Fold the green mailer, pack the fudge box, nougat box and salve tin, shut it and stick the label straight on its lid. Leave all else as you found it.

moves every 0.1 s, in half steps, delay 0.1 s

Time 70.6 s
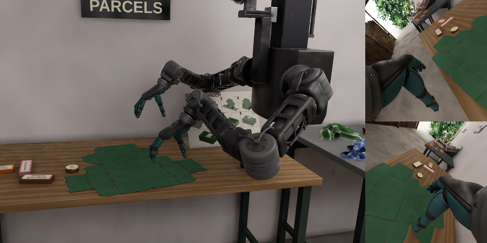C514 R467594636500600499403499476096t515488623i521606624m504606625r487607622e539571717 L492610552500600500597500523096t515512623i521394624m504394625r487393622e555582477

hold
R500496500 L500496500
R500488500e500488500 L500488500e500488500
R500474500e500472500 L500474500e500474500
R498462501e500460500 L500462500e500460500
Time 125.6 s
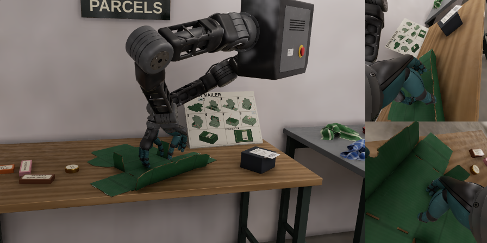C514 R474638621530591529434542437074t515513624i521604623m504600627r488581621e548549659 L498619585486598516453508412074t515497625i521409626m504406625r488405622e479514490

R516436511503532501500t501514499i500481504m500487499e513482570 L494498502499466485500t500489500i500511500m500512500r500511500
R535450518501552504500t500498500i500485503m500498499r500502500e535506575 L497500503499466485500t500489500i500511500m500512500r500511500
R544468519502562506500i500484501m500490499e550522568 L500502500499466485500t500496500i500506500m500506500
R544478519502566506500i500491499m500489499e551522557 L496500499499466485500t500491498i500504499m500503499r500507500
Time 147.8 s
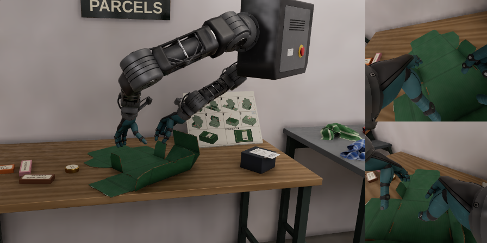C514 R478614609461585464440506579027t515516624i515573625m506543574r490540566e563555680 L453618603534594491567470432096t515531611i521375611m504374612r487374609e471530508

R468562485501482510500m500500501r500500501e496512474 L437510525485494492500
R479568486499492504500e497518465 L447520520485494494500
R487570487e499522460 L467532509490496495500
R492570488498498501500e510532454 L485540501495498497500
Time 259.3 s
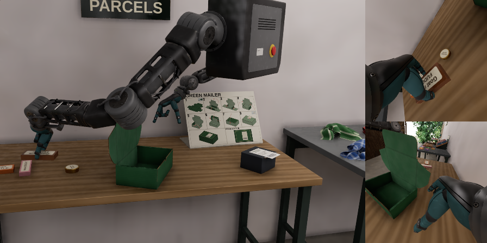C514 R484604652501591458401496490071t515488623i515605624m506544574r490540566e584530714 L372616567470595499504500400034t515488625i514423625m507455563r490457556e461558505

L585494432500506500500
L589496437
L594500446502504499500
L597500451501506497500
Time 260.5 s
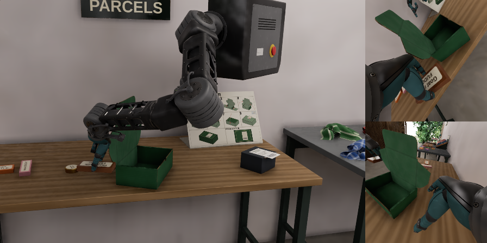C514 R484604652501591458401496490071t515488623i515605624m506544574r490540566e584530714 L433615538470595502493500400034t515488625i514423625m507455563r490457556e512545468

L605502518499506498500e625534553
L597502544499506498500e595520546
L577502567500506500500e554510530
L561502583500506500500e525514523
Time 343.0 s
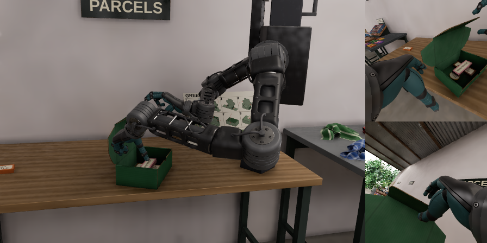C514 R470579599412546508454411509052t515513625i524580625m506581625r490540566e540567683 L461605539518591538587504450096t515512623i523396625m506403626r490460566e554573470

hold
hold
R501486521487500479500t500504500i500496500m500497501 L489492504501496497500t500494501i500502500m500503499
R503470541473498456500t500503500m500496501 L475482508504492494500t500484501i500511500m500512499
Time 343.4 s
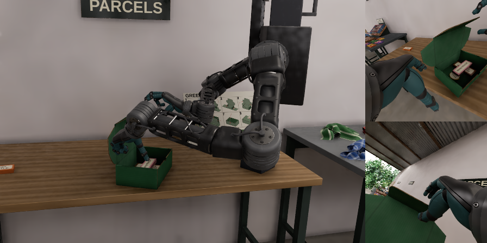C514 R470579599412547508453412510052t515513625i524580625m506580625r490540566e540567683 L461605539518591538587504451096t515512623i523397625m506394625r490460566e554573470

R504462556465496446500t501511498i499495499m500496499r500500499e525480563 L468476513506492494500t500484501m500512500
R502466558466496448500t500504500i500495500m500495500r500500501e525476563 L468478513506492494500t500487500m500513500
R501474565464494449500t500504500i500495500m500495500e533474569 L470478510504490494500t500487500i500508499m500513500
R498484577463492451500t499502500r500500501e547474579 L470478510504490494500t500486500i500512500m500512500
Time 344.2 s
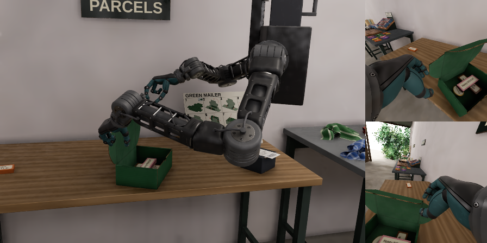C514 R470573628463586464408473529023t516530623i523568624m506568624r490540565e558558712 L448596544520586547592499462040t515479624i523423625m506424625r490460566e542572474

R461530599468482468500t499492502i501503501m500502501r500500501 L470478512504492494500t500499500i500505500m500504500
R443538588473482471500r500500501e513472519 L470476512504492494500t500497499i500501500
R432546563479484475500e477484495 L470478510506492494500t500499500i500502500
R434554537485486480500i500501500 L470480510506490494500t500494499i500503500m500503500
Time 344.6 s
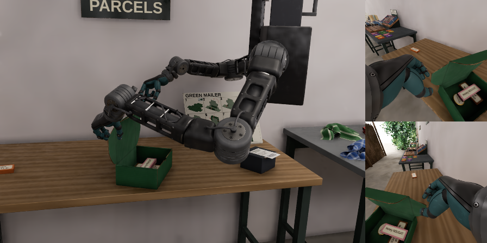C514 R462580647488582444402499520029t515525624i524569625m506569625r490540566e568552721 L442591546521583551595496468032t515476624i523429625m506429625r490460566e536572477

R452560501491490486500 L473484513504492494500t500501500i501500500m501500500
R472556480496494493500 L473488515504492494500
R491538478 L481498519504494494500i500499500m500499500
L488510521503494497500
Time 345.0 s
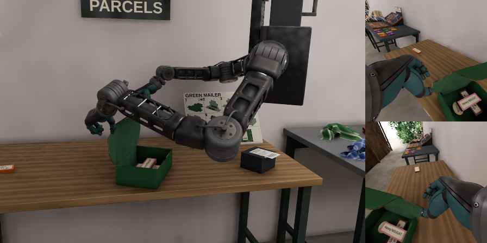C514 R453591647499579438401509513030t515524625i524570625m506569625r490540566e560554716 L436588549522580556596493473031t515476624i524430625m507430625r490460566e530572480

L494516521
R503502501 L497518518500498500500
L501518515
L503518514
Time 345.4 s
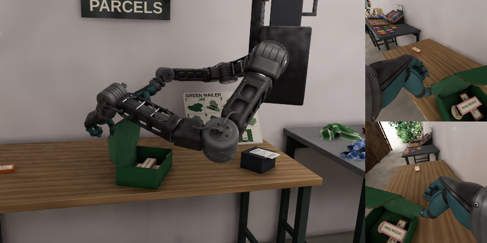C514 R453592646499579439401508513030t515524625i524570625m506569625r490540566e560555715 L435591554521579557596492475032t515477624i524430625m506430625r490460566e528574483

L503512509
hold
hold
hold
Re496476508
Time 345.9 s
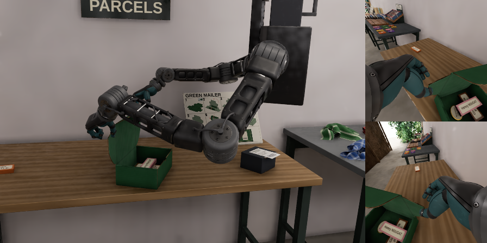C514 R453592646499579439401508513030t515524625i524570625m506569625r490540566e560555715 L436593555521579557596492475032t515477624i524430625m506430625r490460566e529575484

Re492454515
Re490446516
R498498501e489448512
Re488448508
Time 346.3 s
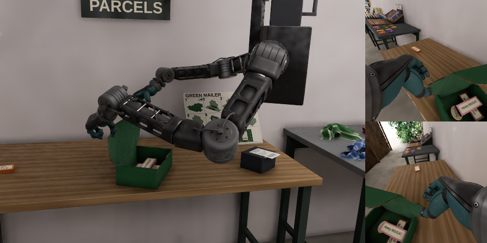C514 R453592646499579439401508513030t515524625i524570625m506569625r490540566e559548717 L436593555521579557596492475032t515477624i524430625m506430625r490460566e529575484

Re487446506
Re489450504
Re488446502
Re487450498
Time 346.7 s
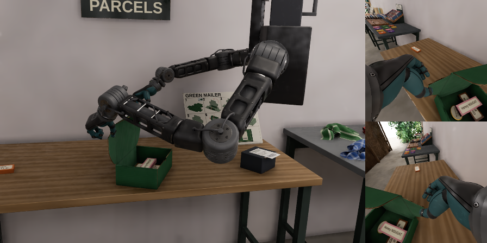C514 R453592646499579439401508513030t515524625i524570625m506569625r490540566e556537719 L436593555521579557596492475032t515477624i524430625m506430625r490460566e529574484

Re489448497
Re493462498
hold
hold
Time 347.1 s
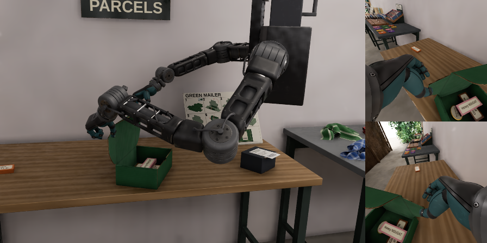C514 R453592646499579439401508513030t515524625i524570625m506569625r490540566e554527718 L436593555521579557596492475032t515477624i524430625m506430625r490460566e529575484

hold
R498500501
Rt500504500i500498500m500499501 Lt500499500i500502500m500502500
R498506494t500505500i500495500m500496501 L499508504t500496500i500505500m500504500
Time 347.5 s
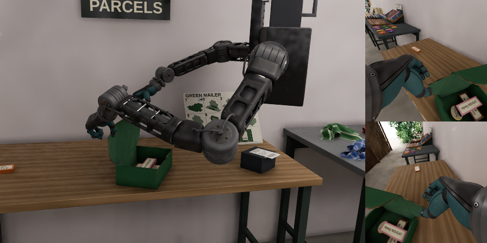C514 R453592646499579439401508513030t515524625i524570625m506569625r490540566e554527718 L436593555521579557596492475032t515477624i524430625m506430625r490460566e528575484

R498516488 L502516512m500504500
R498524482t501506499i500498500m500497499 L502522518500502500500t500496500m500504500
R496524482t500501500i500499500 L502524518t499500500m500501500
R496524482m500499500 L501524516500502500500t500493499i500504499m500504499r500500499
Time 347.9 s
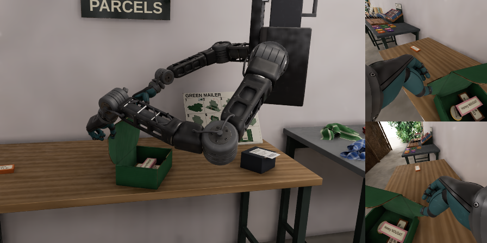C514 R453594644499579439401509513021t515529624i524565625m506566626r490540566e552528717 L436596557522579557596492474023t515473624i524435625m506434625r490460566e528576485

R497524484 L501524516t500501500i500501500m501500500r500500501
R498518488501498502500t500499500 L502518512t501493498i500504499m500504499r500500499
Lt500502501i500498501m500499501r500500501
L501500502t500501501
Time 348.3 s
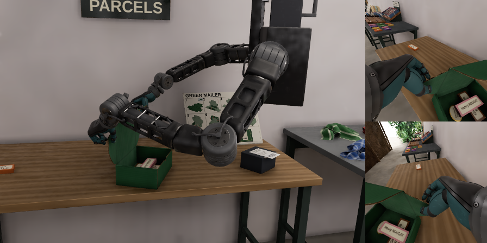C514 R452599641499579439401508512020t515529625i524565625m506565626r490540566e550531715 L436600560522579557596492473018t515470623i524437625m507436625r490460566e528578487

Rt500503500i500498500m500497500 Li500500501m500501501
Rt500505500i500495500m500495500 Lt500496500i500505500m500505500
Rt500505500m500494500 Lt500495500i500506500
Rt500505500i500495500m500494500 Lt500495500i500506500m500505500
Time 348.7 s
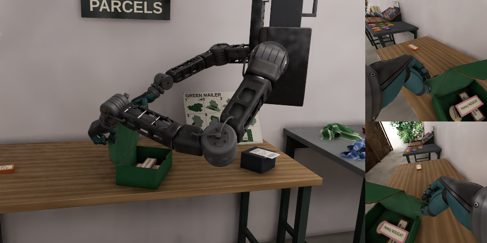C514 R452599641499579439401508512014t515532624i524562625m506561626r490540566e550531715 L436600561522579557596492474015t515469624i524439626m506439625r490460566e529578487

Rt500505500i500495500m500494500 Lt500496500i500506500m500505500
Rt500505500i500495500m500494500 Lt500496500i500506500m500505500
Rt500505500i500495500m500494500 Lt500496500i500507499m500505500
Rt500505500i500495500 Lt500496500m500505500
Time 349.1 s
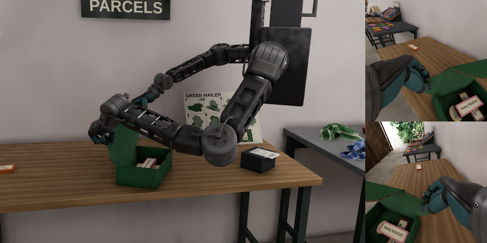C514 R452599641499579439401508512002t515537625i524556625m506554626r490540566e550531715 L436600561522579557596492474003t515464624i524446626m506445625r490460566e529578487

Rt500502499i500495500m500498499 Li500502499m500502499
R499500498t502517493i498493497m500492495r500500498 Lt501484494i498508497m499507496r500500498
Rt504531484i496487493m499485490r500500497 Lt504471486i496515493m499512492r500500497
Rt506538479i495484491m498482489 Lt505464480i494519491m499516490
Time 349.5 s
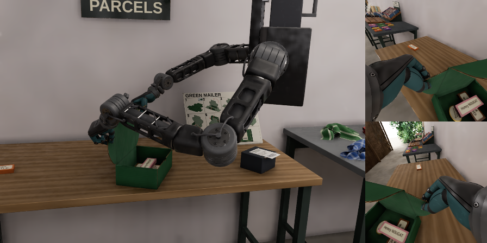C514 R452599641499579439401508512000t515539624i524552626m506552625r490540565e550531715 L436600561522579557596492474000t515461624i524448626m506448625r490460565e529578487

Rr500500497 Li494519490m498516490r500500497
Rt505536480r500500497 Lt504465480i492519490m497517490r500500497
Ri492486493 Li493519491
Rt504537479r500500497 Lr500500497
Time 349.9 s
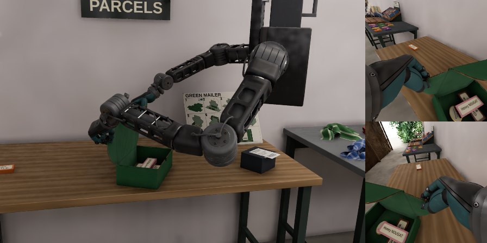C514 R452599641499579439401508512000t516540624i528551624m507552625r490540561e550531715 L436600561522579557596492474000t515460624i523449625m506448624r490460561e529578487

hold
Li494520490r500499497
Rt506536480i496484492m497482489r500501498
hold
Lt506465481r500499498
Rr500501499
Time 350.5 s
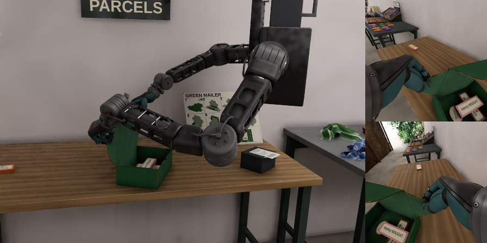C514 R452599641499579439401508512000t515540624i524552625m507552625r490541557e550531715 L436600561522579557596492474000t515460624i524449626m506448625r490458557e529578487

hold
hold
Rr500501499
hold
R499498503
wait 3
R506500498499518496500e508502506 L506500498499484498500
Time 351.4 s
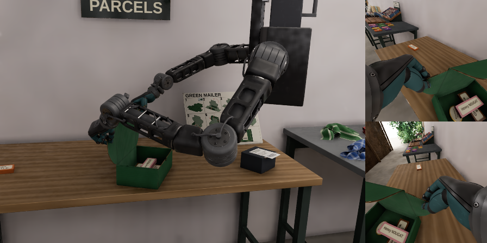C514 R452599641499579439401508512000t515540624i524552625m507552625r490543556e550531715 L436600561522579557596492474000t515460624i524449626m506448625r490458556e529578487

R511500496498534494500 L511500501501468496500
R516500492498542494500 L517502501500458494500
R516502492497546492500 L520502502502454493500
R516500491496546493500m497481488 L520500504501454491500
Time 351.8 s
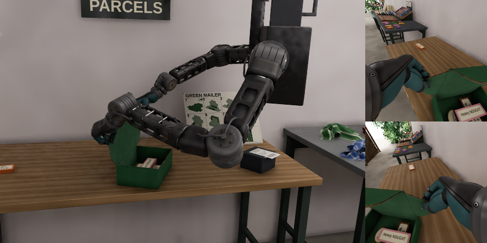C514 R454599640490579440405511530000t515540624i524552625m507552625r490543556e552533716 L438600560513579560599490492000t515460624i524449625m506448625r490458556e533579485

R519500487493544492500 L523500505503456489500
R522500484491544490500 L526502508504456486500
R527502479488548489500t508536480i496486493m497479487 L531502511508454485500
R529502472486546490500 L537502515508454487500
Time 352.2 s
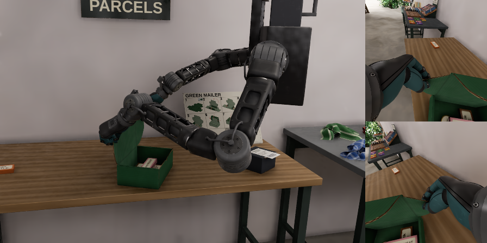C514 R456599639475578442421517558000t513541624i523551624m507554626r490543556e553538716 L441600560498578563596483524000t513460623i524450625m506447625r490458556e539583486

R527502466487542492500 L539502521509456489500t509465480r499499500
R523504463489538493500t505519492i502492496m499489494 L536504526509460489500t504481492i497510496m499510495r500499500
R520504460492534496500t500501500i503499500m500500501e470516466 L532504532508466491500t499500500i500501500m500500501r500501500
R515504457495528497500t500498500i503502500m500503501 L528504535504472494500t499501500i500498500m500497501r501501500
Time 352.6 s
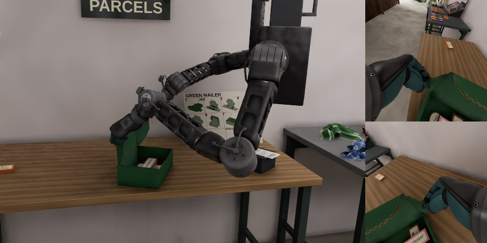C514 R461598635461575446444527578000t513540624i519552624m507553625r490543556e550543712 L447600563484575564582474551000t514461624i524449625m506448624r490457556e544589492

R513504456497520497500t499497500i501503500m500505501 L527504535503478497500t499503500i500497500m500494501
R509504457497516499500t500493499i501508500m500510500r500499502 L523504537502484499500t500507499i500490499m500489500r500501502
R505502458499512498500t500492499i501509500m500510499r500498506 L520502540500488500500t500508500i501486500m500490500r500501505
R499502460499508498500t501492500i502508500m499506500r500497507 L515502539499492498500t501508499i500489498m500494500r500502506
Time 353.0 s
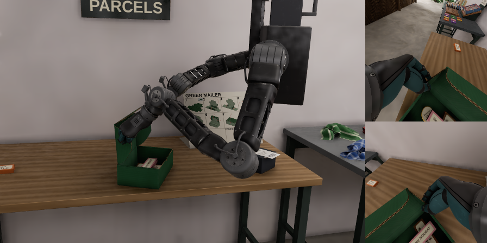C514 R463598628452574452458529586007t514535624i522558625m507558626r490543556e544546706 L452599568474574562571471564008t514466624i525443626m506442625r491458556e545593499

R496502461499506498500t501497500i502506500m499501500r500498506 L509500539499494498500t501502500i498494498m500499500r500501506
R492502465t501500501r500499504e482520466 L504502537t501499500i497500498r500500505
R489502466i501500500r500500503e487524468 L501502535i498503499
R489504474t501503500i500501500m500499500e490518476 L499502530502500499500i499506499r500500502
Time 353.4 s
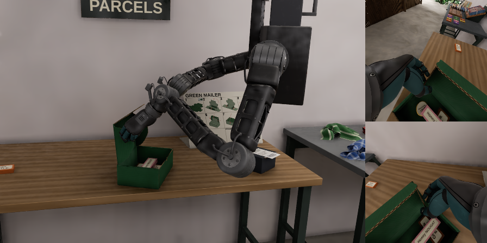C514 R463598621450574455463530588022t515529624i524569625m506564625r490540564e540549699 L454599575471574560567471568024t515471624i524429625m506436625r490460564e544596505

R494504483t501509498i499495499m500497499r500501500e492510484 Li499507499
R501502504t501506498m500498499e504502505 L499502498500502500500t500506500i500501499m500493500
R511500528500496500500t500499500i499497500m500502500e517494526 L499500471499504498500i500499500
R518496547500494500500t500487501i500505500m500512501r500500501 L496498451499508498500t500510500i501491500m500489500
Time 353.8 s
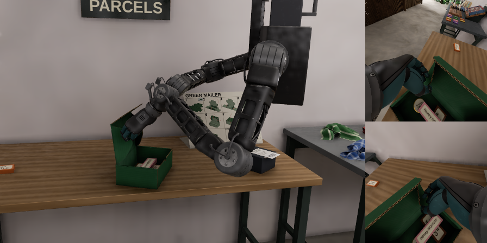C514 R461598618450574454463530588015t516535623i524568625m506561625r490541565e539551696 L453599578470574561567471568022t515471624i522432624m506436625r490460565e542596507

R518490555500492500500t500484502i500508501m500513501 L496492444500510500500i501492501r500500501e515482449
R514490542500492500500i500508500 L498490456500508500500i501492500e510484459
Rt500494500i500504500 Li501499501
R501500504i500501500
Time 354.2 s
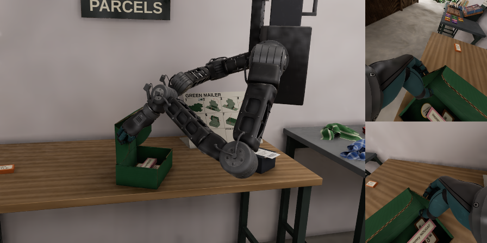C514 R465597628452574452459529586038t515520625i524574626m506574626r490541566e546549706 L453598568474574562570470565041t515481624i523423625m506425625r490460566e545593499

Li500503501
hold
Li500501500
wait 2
R500502500
hold
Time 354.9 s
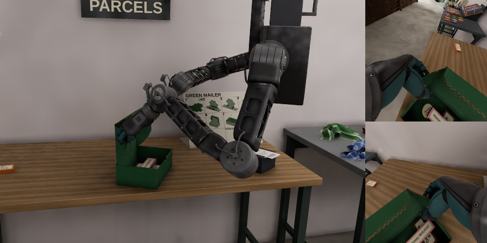C514 R465597628453574452458529586041t515519624i524575625m506575626r490541566e546549706 L453598568474574562570470565041t515481624i524425625m506425625r490460566e545593498

hold
hold
R509482520502486499500t500489500i500510500m500511500 L499484477499514503500t500511500i500489500m500490500
R516464541504472501500 L498466454497528503500
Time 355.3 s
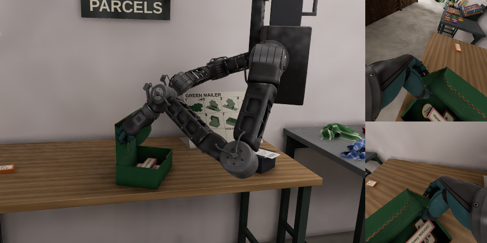C514 R465597628453574452458529586041t515519624i524575626m506575626r490541566e546549706 L453598568475574562571470564042t515481624i524425625m506424625r490460566e545593498

R517454551508460506500 L497456446494540508500
R514458544511454509500 L498458454493546511500
R509468535515452512500e552462548 L496466463491548518500
R504478526516454518500e546472537 L492476471491546524500
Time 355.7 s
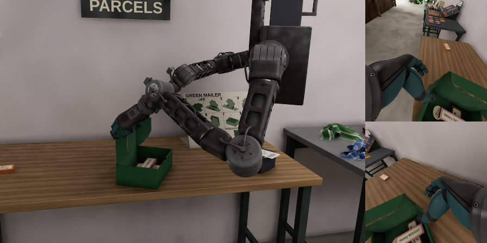C514 R469588637465576445434521572062t515508624i524585625m506586626r490541566e556542718 L453589558489576564588478542062t515492624i524414625m506415625r490460566e546586486

R501488521518456523500e541482529 L493488479493542530500
R499494517519458525500 L493494485494540532500
R499496515518460528500 L494496487494540534500
R497498516518460528500 L490496489492540534500
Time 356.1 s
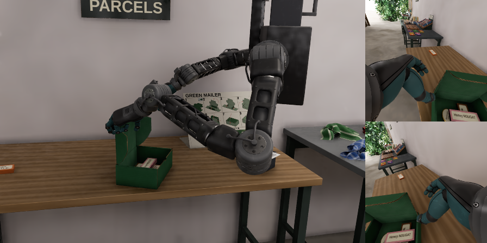C514 R469586641469578445413500549062t515508624i524585625m506586626r490541566e565538724 L452587554492578563599500513063t515492624i524414625m506415625r490460566e551580477

R496498514518460528500 L492498488492540534500
R496498514518460528500 L492498488494540532500
R496498514516460528500 L490498489496542531500
R492500515511458528500e513482508 L488500489499542530500
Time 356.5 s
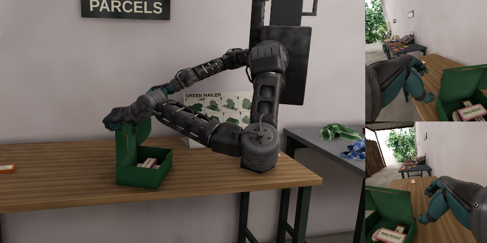C514 R468586644469579446405477520062t515508624i524585625m506586626r490541566e571537727 L450586551492579561596523484063t515492624i524414625m506415625r490460566e553573471

R488500515506456525500 L482502491504544526500
R482500515499454522500 L479504492509546520500
R477502512489454518500 L475504496517546513500
R474504511482454515500 L473506501523546507500
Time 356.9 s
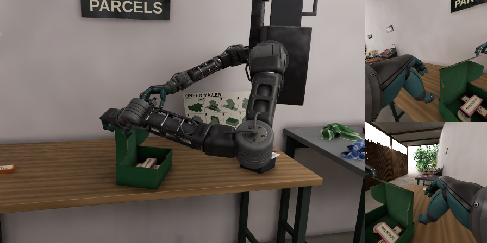C514 R466586647474575439409460489062t515508624i524585625m506586626r490541566e572532728 L447587549499575566581539457063t515492624i524414625m506415625r490460566e549572471

R472506509473456509500 L470506504527546499500
R468506506470456504500 L468508506527544493500
R468508504468456500500 L468508506528542491500
R469510502468458500500 L469510508530540488500
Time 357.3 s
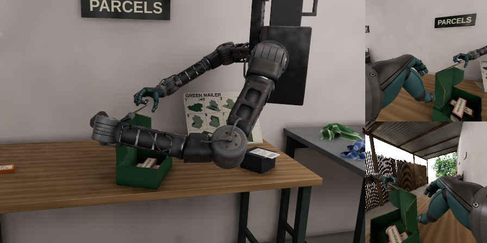C514 R460587648493561421418451470062t515508624i524585625m506586626r490541566e560530722 L442588551523561576565549442063t515492624i524414625m506415625r490460566e534579484

R471512501470464499500 L472512511527536487500
R473510496472466499500 L477512514523534488500
R479510482477472499500 L487512525520528489500
R485514454483480499500 L503514547515520493500
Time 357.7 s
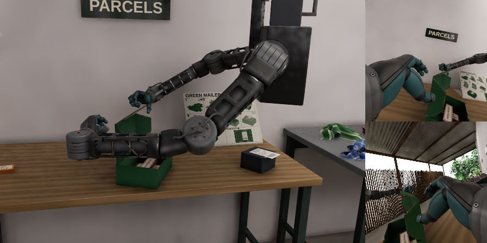C514 R455588647516543411427445460062t515508624i524585625m506586626r490541566e544540707 L437589554547543577553556437063t515492624i524414625m506415625r490460566e515576500

R491514448489488499500 L513516551507512496500
R498508467 L513512532501506497500
hold
L498500501
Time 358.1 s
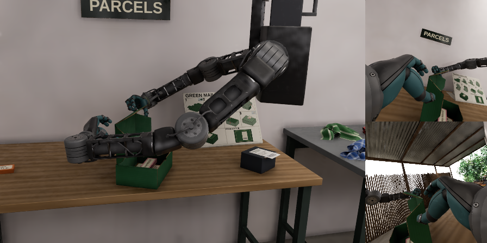C514 R454590639523537410430442458062t515508624i524585625m506586626r490541566e537548694 L439591561554537575550558435063t515492624i524414625m506415625r490460566e510575509

hold
hold
R499502479 L506500519
R499504460 L513502538
R500504449 L516502547
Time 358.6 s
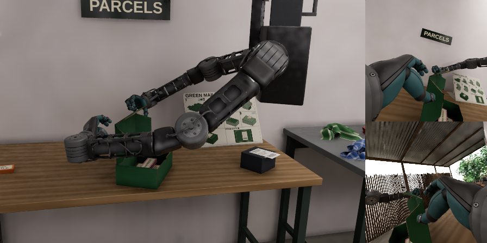C514 R454590638522538410430442458062t515508624i524585625m506586626r490541566e537547695 L439591562554537575550558435063t515492624i524414625m506415625r490460566e510575509

R499504454 L514504544
R497504459 L513502540
R497504465 L512504536500502500500
R499506466 L511504532
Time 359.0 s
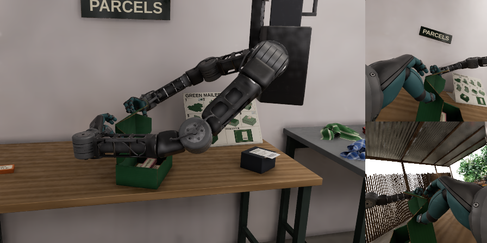C514 R454591628523538410430442458062t515508624i524585625m506586626r490541566e536548693 L442591572554537575550558435063t515493624i524414625m506415625r490460566e513580511

R503506470501502504500 L514506529501500504500
R520508477503502514500t499501500 L526508515503498514500t500498501e525518487
R537512486504500526500 L540512501506500525500e539522477
R547514489507500534500 L548514492507500534500
